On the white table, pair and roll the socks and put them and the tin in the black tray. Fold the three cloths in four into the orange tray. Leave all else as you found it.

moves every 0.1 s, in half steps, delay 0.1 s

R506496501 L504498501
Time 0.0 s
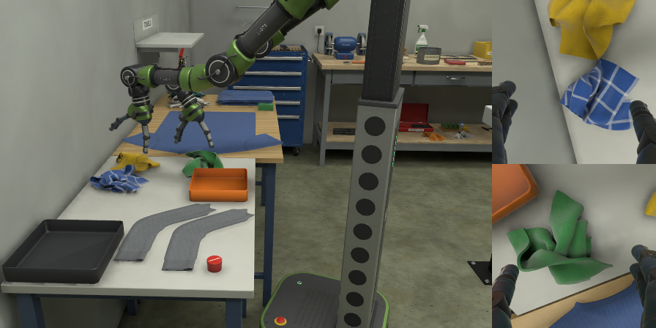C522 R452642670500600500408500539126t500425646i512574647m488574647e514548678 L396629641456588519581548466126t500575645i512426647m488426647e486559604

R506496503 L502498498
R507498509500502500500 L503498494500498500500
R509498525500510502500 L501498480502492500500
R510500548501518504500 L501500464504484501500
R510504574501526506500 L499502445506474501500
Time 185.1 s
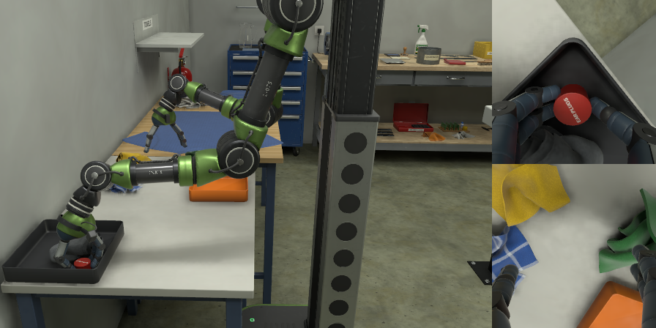C522 R426642657500600499587500549126t500425645i512574647m488574646e520601632 L398664492500600500425500434031t500525645i512477646m488476646e496597514

hold
Lt500490498i500508498m500509498
L502500498t500496499i500504499m500504499
Lt500501500i500499500m500499500
Lt500502500i500498500m500498500
Lt500503500i500497500m500497500
Lt500504500i500496500m500496500
Lt500505500i500495500m500495500
Li500495500
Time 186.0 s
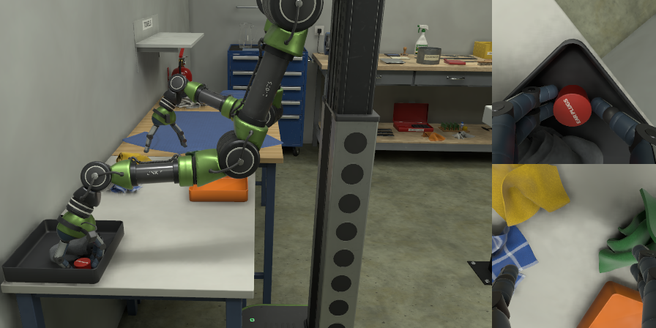C522 R426642657500600499587500549126t500425645i512574647m488574646e520601632 L398664492500600500425500434041t500530645i512472646m488471646e496597514

Lt500503500m500497500
Li500497501
hold
Li500497501
hold
L502496500
L502490502
L502482502i500497500
L504472502
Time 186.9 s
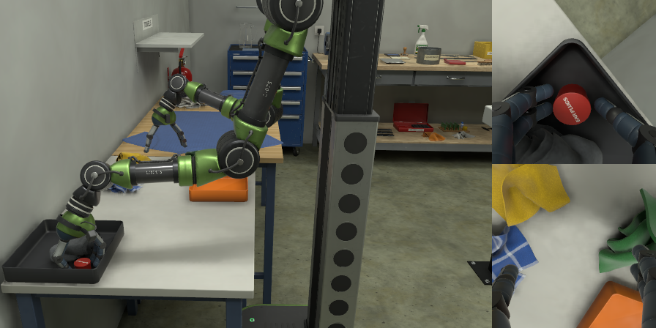C522 R426642657500600499587500549126t500425645i512574647m488574646e520601632 L398664492500600500425500434047t500532645i512468647m488468646e496597514

L502466500
L502464500i500501500
L502458502i500501500
L504452502
L506444506i500501500
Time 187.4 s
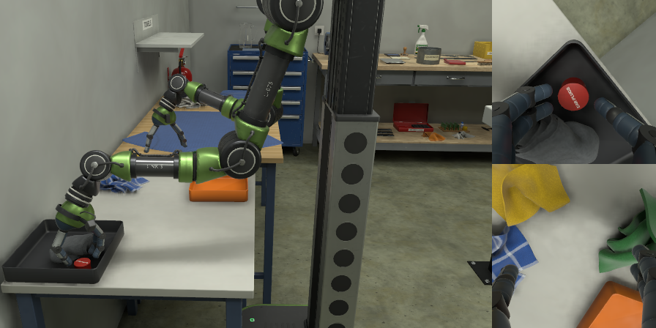C522 R426642657500600499587500549126t500425645i512574647m488574646e520601632 L398656492500600500425500434048t500533645i512467647m488468646e497597515

L508442506
L508446506
L506458504
L504474504
hold
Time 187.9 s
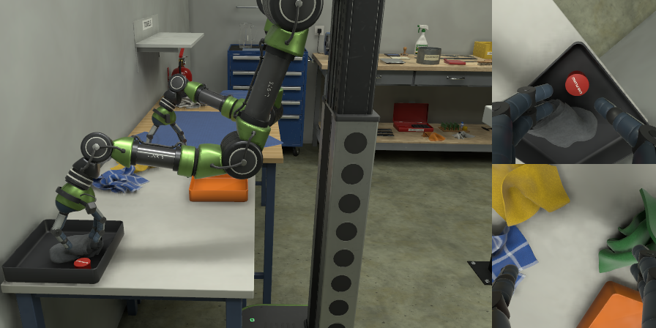C522 R426642657500600499587500549126t500425645i512574647m488574646e520601632 L399646493500600500425500434047t500533645i512468647m488468646e498597515

hold
hold
L500496502t500499501i500502500m500501501
L498496504502496502500t500496501i500505500m500504501
L494496514508490504500i500505500m500505500
L490496522516484508500t500495500i500505500m500506500
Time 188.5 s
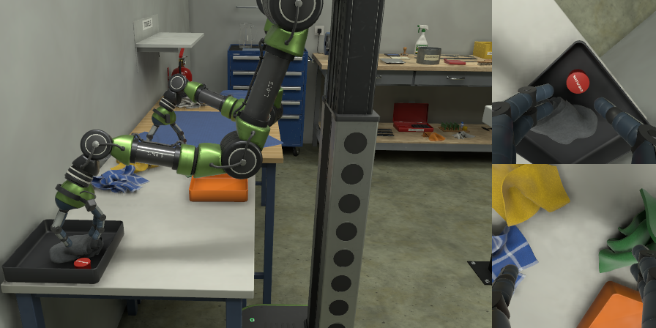C522 R426642657500600499587500549126t500425645i512574647m488574646e520601632 L399645494500600500425500434045t500532646i512469647m488469647e498597515

L485494532522478512500t500494500i500505500m500506500
L481492538526474514500t500496499i500502499m500502499
L479490544530470515500t500490497i500508498m500507498
L479490546530468515500t500497499i500503499m500503499
L481490546530468517500t500493498i500506499m500506499
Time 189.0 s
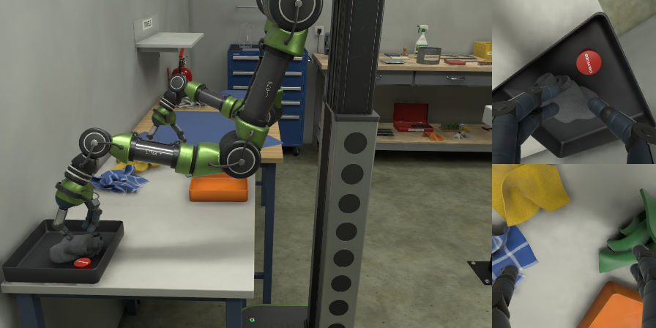C522 R426642657500600499587500549126t500425645i512574647m488574646e520601632 L395644501491598515437506423030t500523645i512476646m488476646e497597515

L481490546530468515500t500504501i500499501m500499501
L481490544532468515500m500498501
L479488542532468515500
L479486538532468513500t500502501
L479482536530468511500
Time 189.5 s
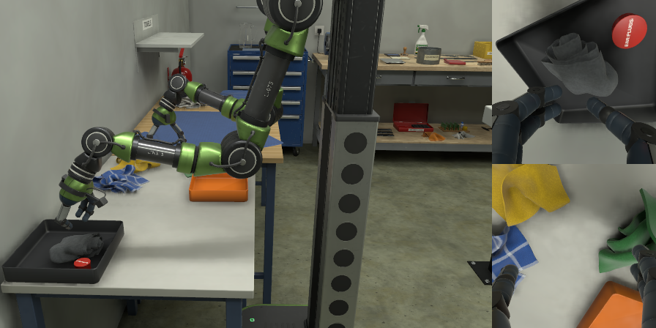C522 R426642657500600499587500549126t500425645i512574647m488574646e520601632 L389641512472590534457520412029t500524645i512478646m488478646e498598516

L479480532532466509500
L479480530532466509500
L481480530532466511500
L481480530530468511500
L481480530530468509500
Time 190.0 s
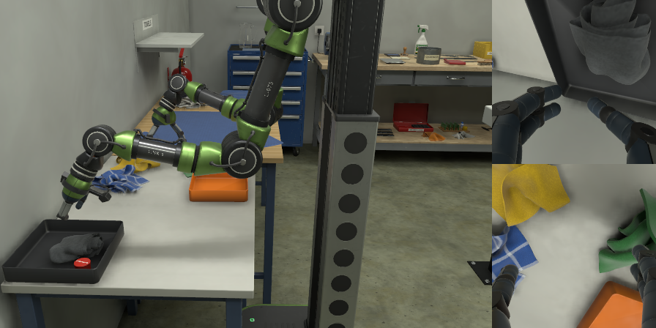C522 R426642657500600499587500549126t500425645i512574647m488574646e520601632 L384638519457579544475536410029t500524645i512478646m488478646e499598516

L481480528532466509500
L482480524532466507500
L484480520532466507500
L484478516532466505500
L484480514532466503500
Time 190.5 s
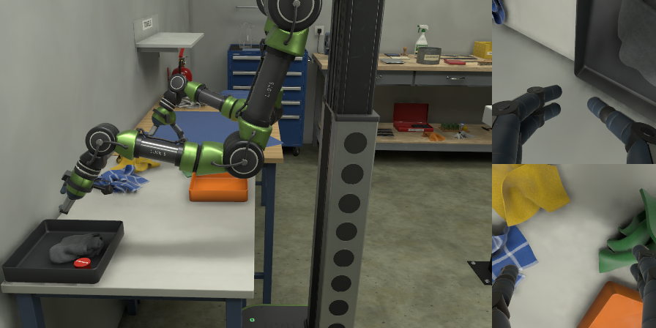C522 R426642657500600499587500549126t500425645i512574647m488574646e520601632 L379633525439563548496557418029t500524645i512478646m488478646e500598517

L484478512532466503500
L484478512532466503500
L486480512530466503500
L486480510530466503500
L488482508530466503500
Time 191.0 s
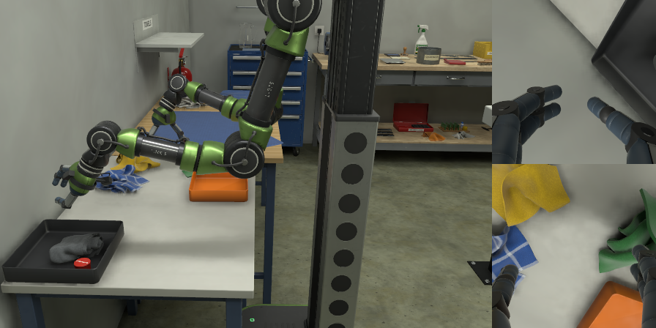C522 R426642657500600499587500549126t500425645i512574647m488574646e520601632 L376629527427552544512573433029t500524645i512478646m488478646e500598517

L490482506532466501500
L494486504532464499500
L494488502532464499500
L496488500530464499500
L496490500530466497500
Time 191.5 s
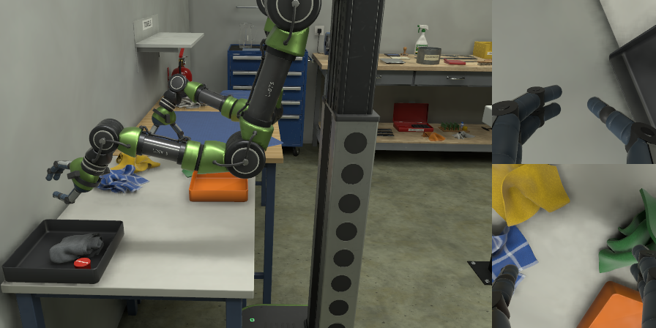C522 R426642657500600499587500549126t500425645i512574647m488574646e520601632 L373625529415541533527587459029t500524645i512478646m488478646e501598518

L496490500532466497500
L496490498532466497500
L498490498532466497500
L502494498530466495500
L504498498530466493500
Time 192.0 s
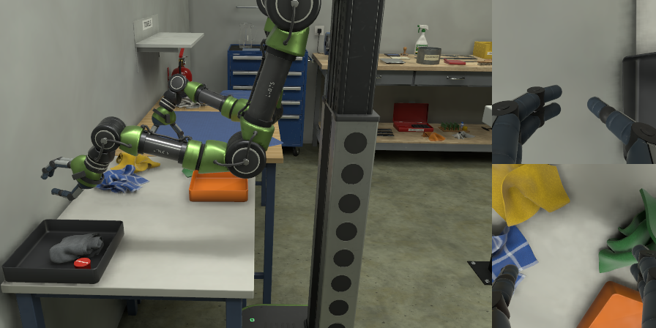C522 R426642657500600499587500549126t500425645i512574647m488574646e520601632 L371623528410537521535593485029t500524645i512478646m488478646e501598518

L506500498530464493500
L508502498530464491500
L510502498530464491500
L512504496530466491500
L512504498530466491500
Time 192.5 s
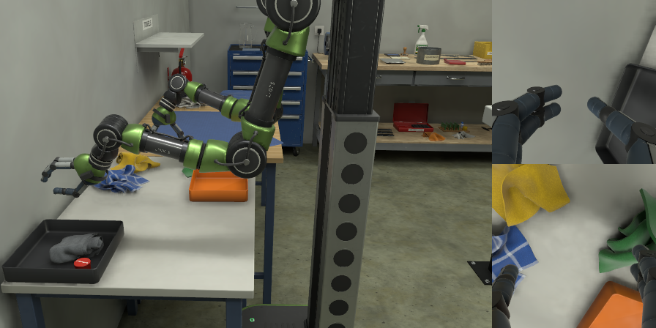C522 R426642657500600499587500549126t500425645i512574647m488574646e520601632 L372624527408539505540591516029t500524645i512478646m488478646e502599519

L512506498530466491500
L512506500530466489500
L516508500528466487500
L520508502528466487500
L522510504528466485500
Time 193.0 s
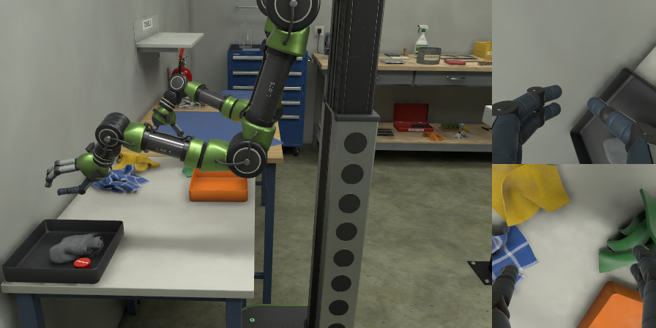C522 R426642657500600499587500549126t500425645i512574647m488574646e520601632 L375625527412546491538581545029t500524645i512478646m488478646e503599520

L524514504528466485500
L524514506528466485500
L526514506528466485500
L526514508528466485500
L526514508528466483500
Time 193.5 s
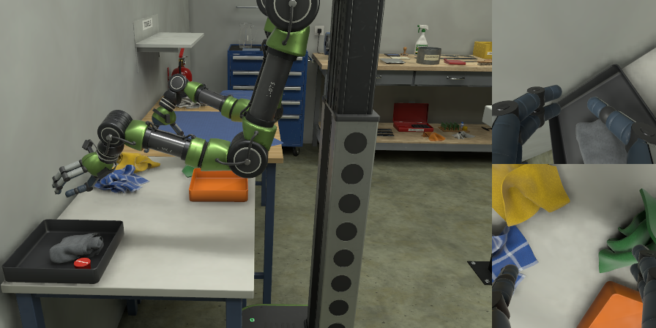C522 R426642657500600499587500549126t500425645i512574647m488574646e520601632 L380629528422559480530564571029t500524645i512478646m488478646e503599520

L528514509528466483500
L530512511528466481500
L534514515528466479500
L536514517526468480500
L538514519526468480500
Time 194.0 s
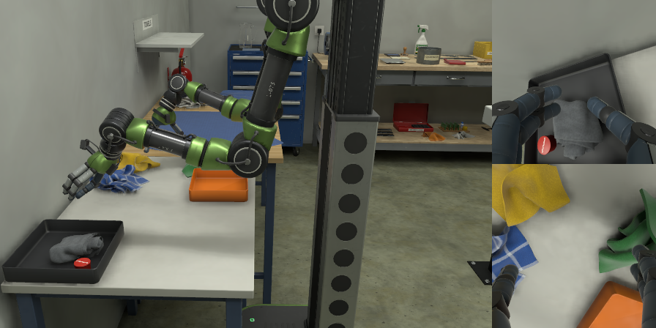C522 R426642657500600499587500549126t500425645i512574647m488574646e520601632 L386632530435572475518546587029t500524645i512478646m488478646e503599520

L538514521526468480500
L538512521526468478500
L538512521526468478500
L540510523526468478500
L540510525526468476500
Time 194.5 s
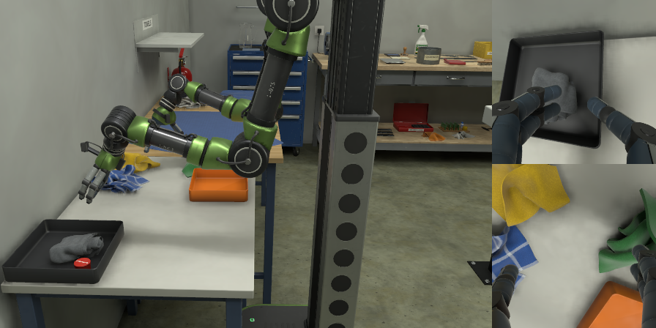C522 R426642657500600499587500549126t500425645i512574647m488574646e520601632 L395636535456587477500525597029t500524645i512478646m488478646e504599521

L543506529524468476500
L545504531524468474500
L547502533522470474500
L547502533521470472500
L547502533521470472500
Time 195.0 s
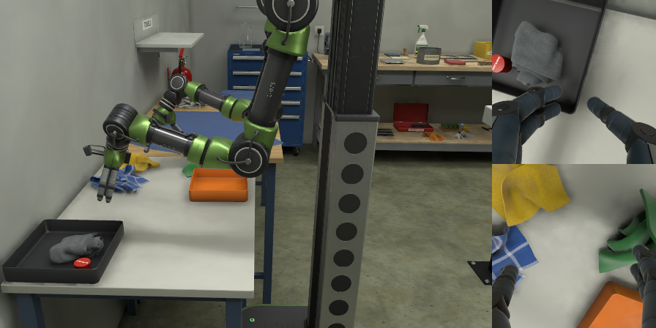C522 R426642657500600499587500549126t500425645i512574647m488574646e520601632 L403637541475596485482511598029t500524645i512478646m488478646e504599521

L545502533521470472500
L541502531520472476500
L534502525518476480500
L526502518514484486500
L516500510508490490500
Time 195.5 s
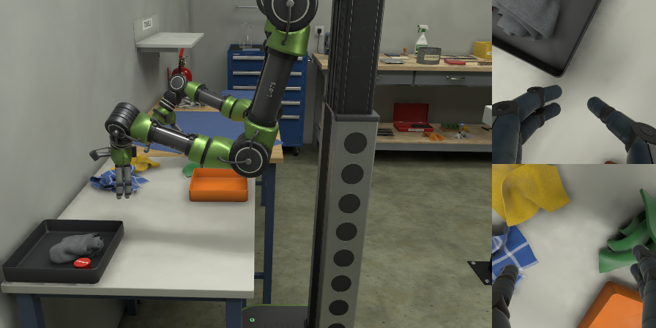C522 R426642657500600499587500549126t500425645i512574647m488574646e520601632 L412638548496600496463502593029t500524645i512478646m488478646e505599521

hold
hold
hold
B500499500
B500491500
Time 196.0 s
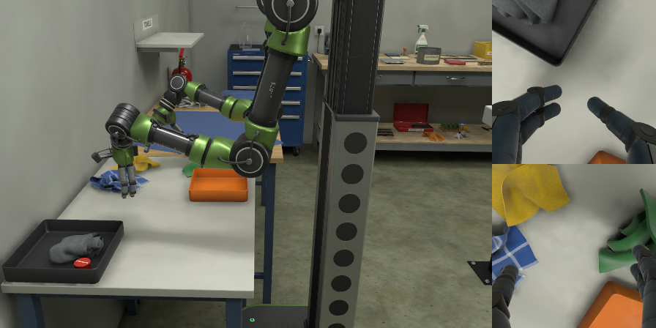C522 R426642657500600499587500549126t500425645i512574647m488574646e520601632 L414638550501600499459501591029t500524645i512478646m488478646e505599521

B500477500
B500462500
B500454500
B500454500
B500462500
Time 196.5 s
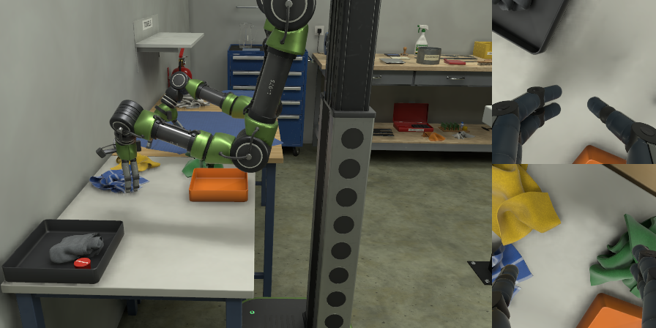C522 R426642673500600499587500549126t500425645i512574647m488574646e520601651 L415638566501600499459501591029t500524645i512478646m488478646e505599540

B500477500
hold
hold
hold
hold
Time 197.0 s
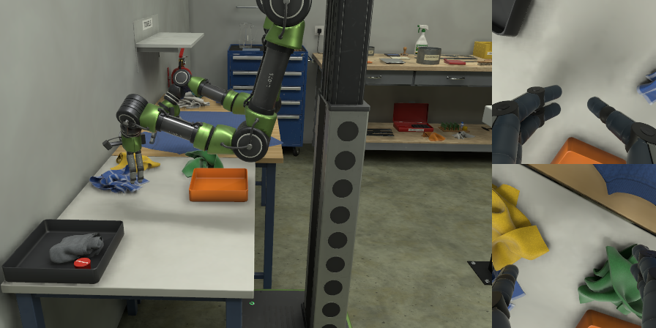C522 R426642681500600499587500549126t500425645i512574647m488574646e520601657 L415638574500600499459501591029t500524645i512478646m488478646e506599546

L502498512
hold
hold
hold
hold
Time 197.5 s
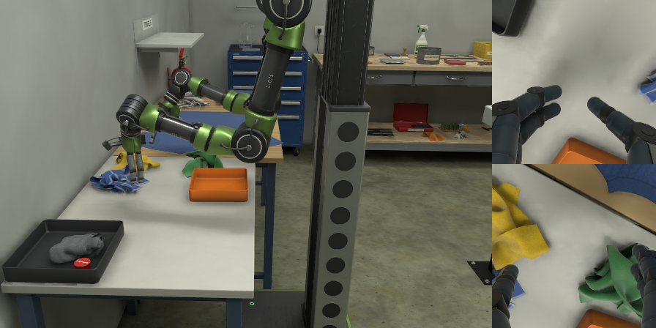C522 R426642682500600499587500549126t500425645i512574647m488574646e520601657 L415638575501600499459501591029t500524645i512478646m488478646e505599546

R500498494t500504500i500496499m500496500
R500500492t500512500i500488499m500487500
R496502482t500512500
R491504472500498500500t500512500i500489500m500488500
R487506460t500512500i500488500m500488500
